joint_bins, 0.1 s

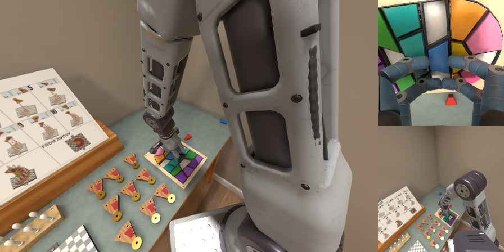R joints -31 24 133 -22 24 16, 664 169 818, 9 -13 -99, 81 58 -1, 24, tips 19 -23 131, 18 17 131, -18 8 128, -18 -7 128. Torso joints 346. Base. Head -12 44. Camera 313 173 1322, 70 -15 -70, -21 -98 0

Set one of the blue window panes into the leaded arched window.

128 125 127 131 131 124 56 128 128 128 128 130 128 128 132 129 128 124 129 128 128 128 128 128 128
